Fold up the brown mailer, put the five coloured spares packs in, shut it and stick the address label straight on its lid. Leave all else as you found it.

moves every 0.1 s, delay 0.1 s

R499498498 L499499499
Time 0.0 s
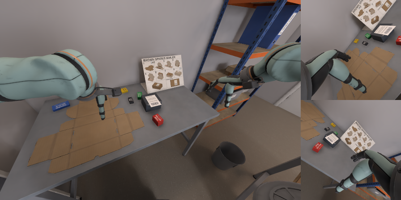C540 R571562330500600500471500596081t513490603i518589604m503590605e619511246 L460567316500600500529500404080t513510603i518411604m503410605e397527265 E483531

E490504
E465512
L500498498 E434522
E414529
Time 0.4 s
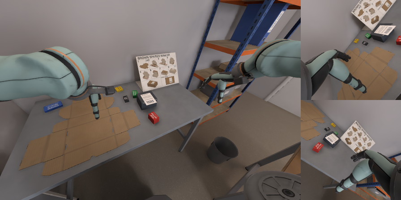C542 R563561335500600500464500593081t513490603i518589604m503590605e617510256 L453567313500600500536500407080t513510603i518411604m503410605e394526257 E479533

E415529
E439521
hold
hold
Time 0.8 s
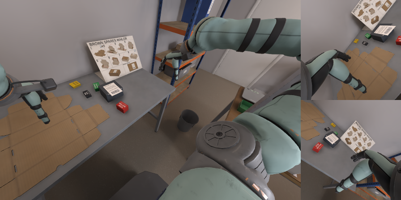C546 R524559351500600500435500576081t513490603i518589604m503590605e601508293 L428565294500600500565500424080t513510603i518411604m503410605e390524222 E460539

hold
hold
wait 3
E511501
E537504
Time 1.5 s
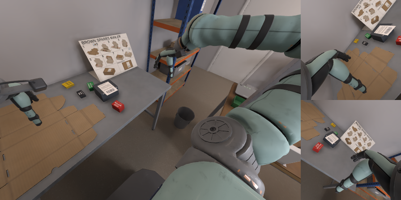C547 R521559352500600500433500575081t513490603i518589604m503590605e599508296 L426565292500600500567500425080t513510603i518411604m503410605e390524219 E458540

E571507
E601510
E617511
E615511
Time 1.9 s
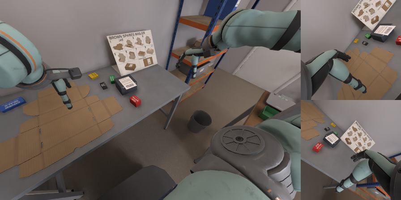C549 R551558343500600500454500589081t513490603i518589604m503590605e613507270 L444564309500600500546500411080t513510603i518411604m503410605e392523247 E472541

E596509
E562506
hold
hold
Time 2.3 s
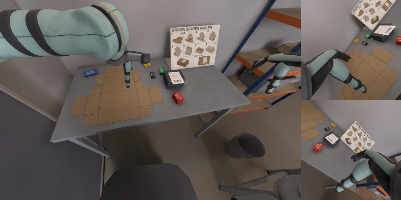C553 R594557312500600500495500600081t513490603i518589604m503590605e620506219 L483563326500600500504500400080t513510603i518411604m503410605e410522292 E498544

hold
hold
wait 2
E501500
E514499
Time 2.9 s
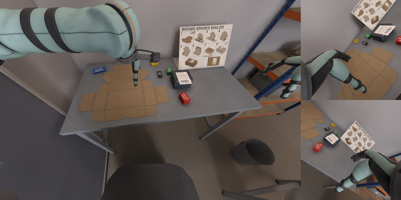C553 R598557308500600500500500600081t513490603i518589604m503590605e620506214 L487562326500600500500500400080t513510603i518411604m503410605e412522295 E500544

E541496
E575493
E603490
E617489
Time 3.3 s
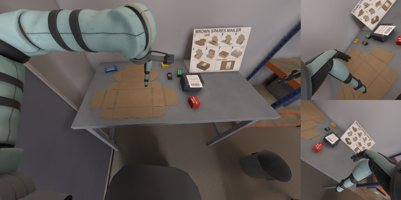C552 R608557293500600500514500599081t513490603i518589604m503590605e616506197 L502563327500600500486500401080t513510603i518411604m503410605e423522307 E508543

E614489
E593491
E559494
hold
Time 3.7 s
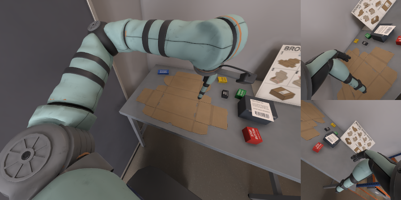C548 R626559235500600500558500581081t513490603i518589604m503590605e589508146 L547564315500600500442500419080t513510603i518411604m503410605e468524334 E536541

hold
hold
hold
hold
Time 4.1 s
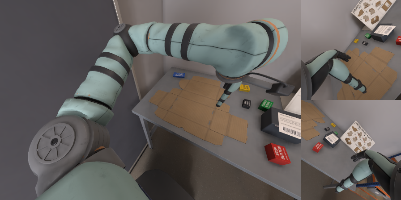C547 R626559222500600500566500575081t513490603i518589604m503590605e580508138 L556565309500600500434500425080t513510603i518411604m503410605e479524336 E542540

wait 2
R499494499e500496501 L498495500e498492498
R498488499e499488501 L498488499e495479494
R497481498e500481500 L497480499501500499500e494471492
R497475498501500499500e502479499 L497475499e493469491
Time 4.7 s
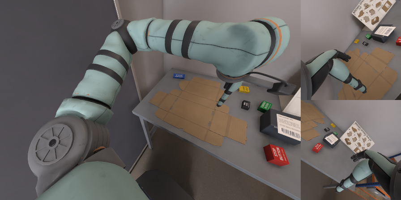C546 R627558223500600500566500575081t513490603i518589604m503590605e580508138 L556564310500600500434500425080t513510603i518411604m503410605e479522336 E542540

R498473499e503479499 L497473499e494469491
R498477500e505481500 L498477500e495473493
R499479501e506482499 L499479501e496476494
R500479501e505482499 L500479501e497476494
